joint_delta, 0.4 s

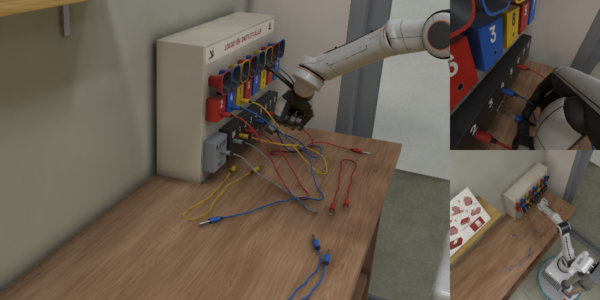R joints 23 30 90 -50 34 94, 742 -340 73, 43 10 -90, 8 -99 -7, 0, tips 26 51 154, 26 79 157, 9 64 89, -15 61 79, -32 59 72. Torso joints 425. Base. Camera 173 1243 684, 39 -84 -37, -90 -43 4

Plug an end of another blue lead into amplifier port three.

R499500500499501502500t501506497i501496498m500500500r500500500l501500500 B500500500
